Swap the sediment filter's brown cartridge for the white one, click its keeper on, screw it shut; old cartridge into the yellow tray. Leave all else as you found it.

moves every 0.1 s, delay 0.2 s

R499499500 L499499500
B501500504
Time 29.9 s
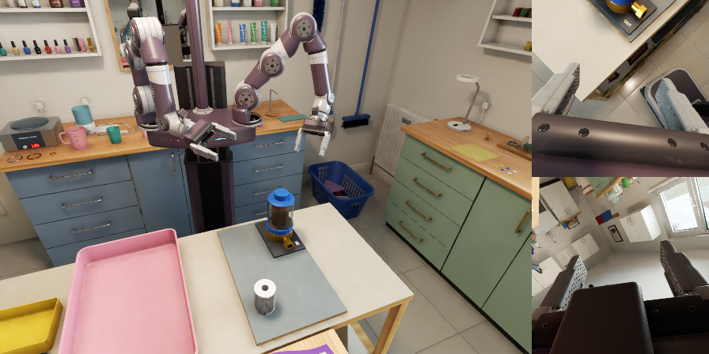C533 R472606461587517454549471582094e409531504 L544638509472576442416510553094e534529545

B503500515
B506501530
R499500500 B510501544
B513501556
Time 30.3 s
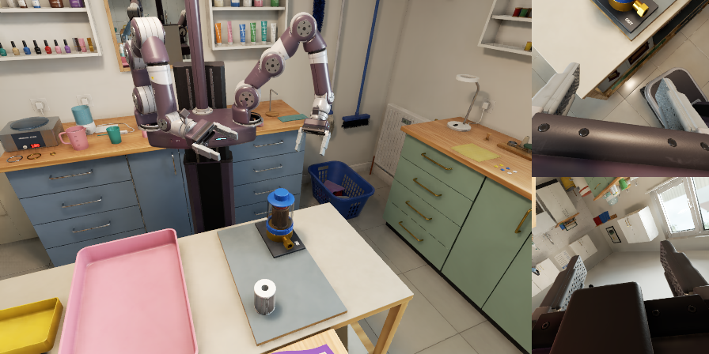C533 R476606461589517458545471584094e412531502 L546637513475576441413510549094e535529548

B514501566
B515502572
B516502575
B516502574
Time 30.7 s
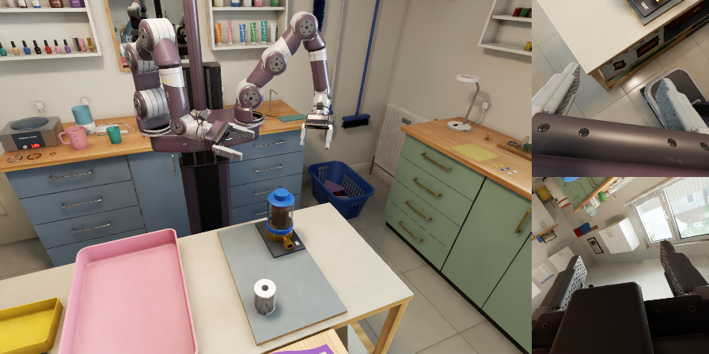C533 R494607465595517475529471591094e423531493 L553638528486576437406510532094e536529561

B515502570
B514502563
B512501553
B509501540
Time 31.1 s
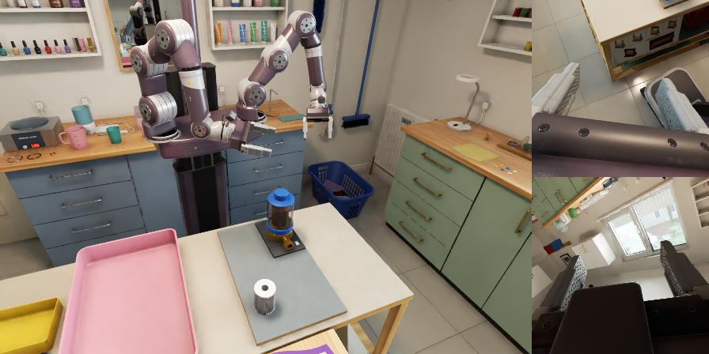C533 R513607473598517495510471595094e438531486 L558638547499576435401510512094e534529575

B505501526
B502500512
hold
hold
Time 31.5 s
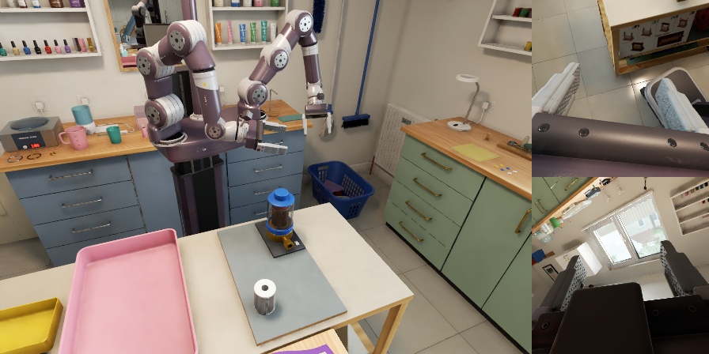C533 R521607477598517504501471596094e444531484 L559638555505576436401510504094e533529581

hold
hold
hold
hold
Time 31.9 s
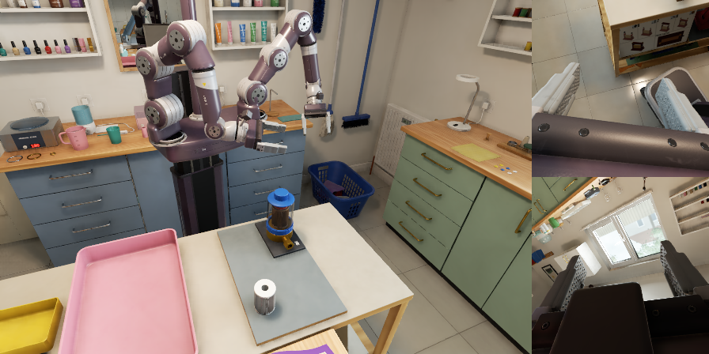C533 R520606477598517504502471596094e444531484 L559638555505576436401510504094e533529581

hold
hold
R499500499501500500500
R501503495503502502500
R504508488508506506500
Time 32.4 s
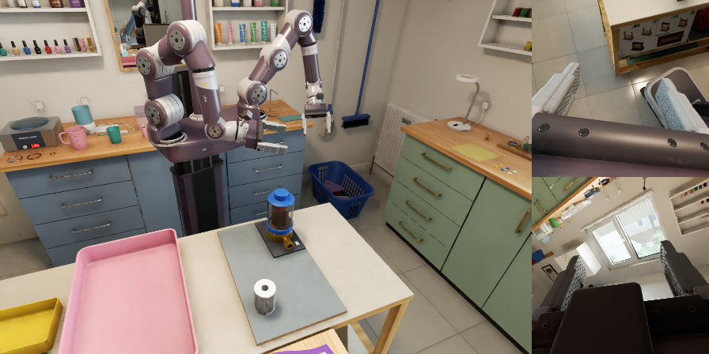C533 R520607477598517504502471596094e444531484 L559638555505576436401510504094e533529581

R507514480515510511500
R508520472521515514500e502497499
R507524465527521516500e502497499
R504525460532528517500e502497500
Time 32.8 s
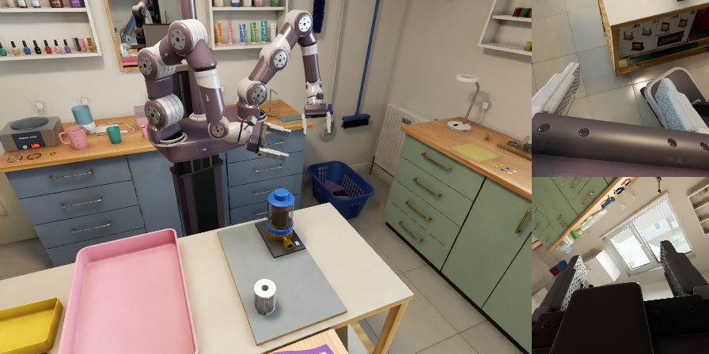C533 R523611471596528497515457589094e445531483 L559638555505576436401510504094e533529581

R499525459536534518500e502496499
R494523461539540517500e503496499
R489520465540545515500e504496499
R485516473540548514500e503497499
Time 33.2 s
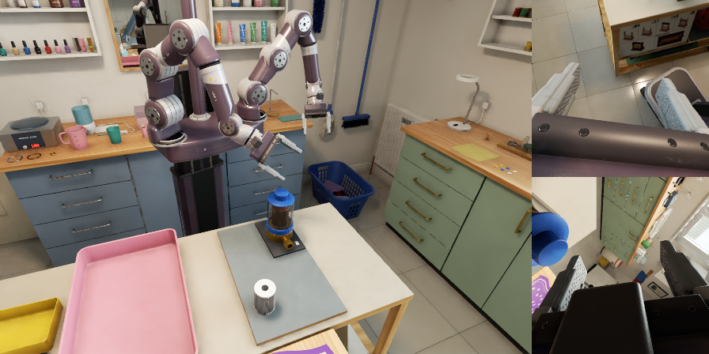C533 R524623453578559478563431535094e447530482 L559638555505576436401510504094e533529581

R482511482538549512500
R481505490534548511500
R481501497530545510500
R483498501526540509500
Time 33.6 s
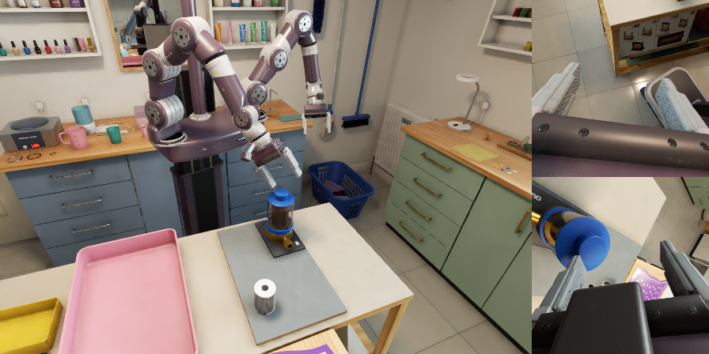C533 R518629446548584475568447450094e449528481 L559638555505576436401510504094e533529581

R486497504520533508500
R489496506515525506500
R492496505510517504500
R496497503505508503500
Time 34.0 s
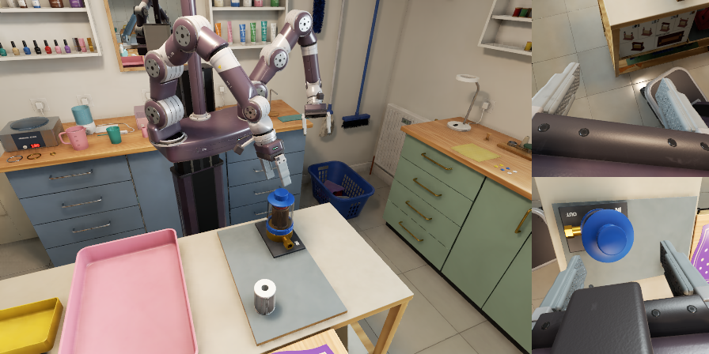C533 R513628447529594484541473413094e450528480 L559638555505576436401510504094e533529581

R498499501
R499500500500500500500
hold
R498499500
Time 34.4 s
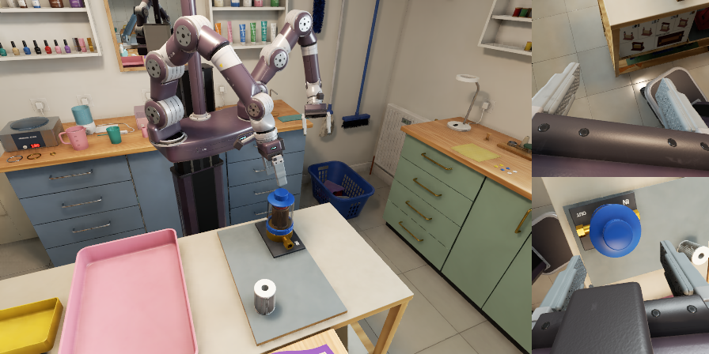C533 R512627448524596487532480407094e450528480 L559638555505576436401510504094e533529581

R498499500503512498500
R499499500508533495500
R499499500512549493500
R499499500513554493500
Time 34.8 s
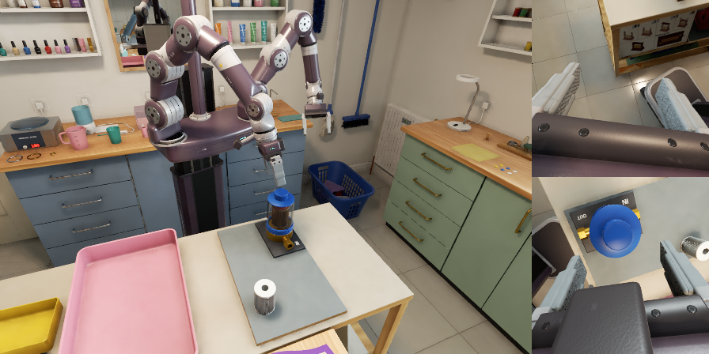C533 R512627448525596487510484402094e450528480 L559638555505576436401510504094e533529581

R498499500514554493500
R498499500514554492500
R499499500514555492500
R499500500514555493500
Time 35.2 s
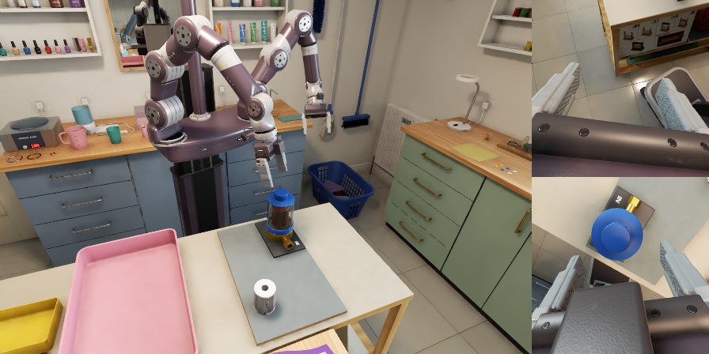C533 R512627448524596487437506423094e450528480 L559638555505576436401510504094e533529581

R499500500514555493500
R499499500513555493500
R498499500513554492500
R498499500513554492500
